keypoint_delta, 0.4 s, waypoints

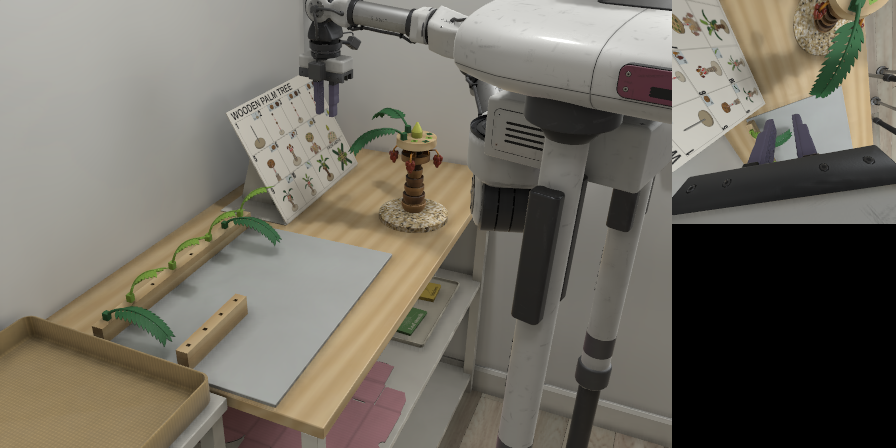R -26 480 1468, 0 100 2, 84 1 -54, 24. Base. Camera 774, 0 46 89, 100 1 0

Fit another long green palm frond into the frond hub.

R372517421493500486506500519
